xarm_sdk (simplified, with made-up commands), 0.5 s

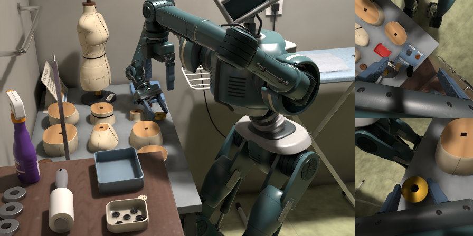R 112 -432 38, -7 76 -65, 100 9 0, 57. L 351 -34 357, 0 0 -100, 0 100 0, 110. Base. Camera 1068 1133 872, -50 -75 -42, -82 57 -3
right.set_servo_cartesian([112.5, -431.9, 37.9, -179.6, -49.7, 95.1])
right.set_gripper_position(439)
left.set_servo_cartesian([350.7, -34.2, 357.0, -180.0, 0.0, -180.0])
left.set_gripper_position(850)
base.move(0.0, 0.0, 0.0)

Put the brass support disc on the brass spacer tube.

right.set_servo_cartesian([188.2, -403.1, 92.6, -179.6, -49.8, 105.6])
right.set_gripper_position(363)
left.set_servo_cartesian([350.8, -34.2, 356.9, -179.9, 0.0, -180.0])
base.move(-0.1, 0.0, 0.0)
